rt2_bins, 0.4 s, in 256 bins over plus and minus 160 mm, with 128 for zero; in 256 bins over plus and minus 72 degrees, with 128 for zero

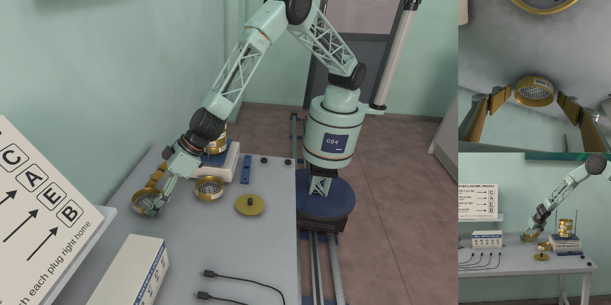R 839 -734 35, 27 -57 -78, 91 42 0, 126. Base. Camera 1485 -329 701, -82 -16 -55, -19 98 0

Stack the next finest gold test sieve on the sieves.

0 128 128 128 128 128 128 122 128 128 128
